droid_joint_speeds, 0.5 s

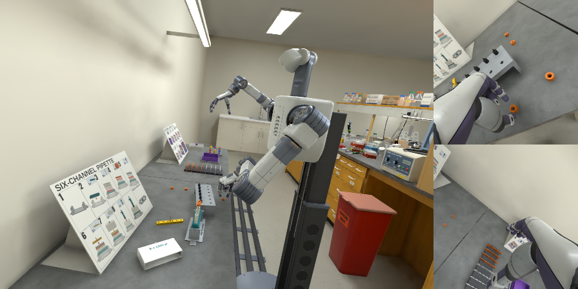R joints 82 103 -51 129 -86 81 -151, 376 -409 462, 0 0 -100, 100 0 0, 96, tips 15 -12 123, 21 106 124, 4 106 125, -13 107 122, -28 104 102. L joints 34 2 -97 102 -3 -102 99, 313 -109 34, 1 0 -100, -100 -5 -1, 14, tips 15 -27 125, 15 -67 125, 6 -43 74, -10 -40 66, -21 -39 60. Torso joints 805. Base. Camera 434 1026 565, -4 -98 -22, -99 2 12

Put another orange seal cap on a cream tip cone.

[0.00, 0.00, 0.00, 0.00, 0.00, 0.00, 0.00, 0.00, 0.000, 0.000, 0.000, 0.000, 0.000, 0.000, 0.000, 0.000, 0.000, 0.000, 0.000, 0.000, 0.000, 0.000, 0.000, -0.03, 0.00, -0.01, -0.09, -0.02, 0.09, 0.01, 1.00, 0.000, -0.019, 0.000, 0.002, 0.019, 0.001, 0.000, 0.000, 0.000, 0.000, 0.000, 0.000, 0.000, 0.000, 0.000, 0.000, 0.000, 0.000, 0.000]
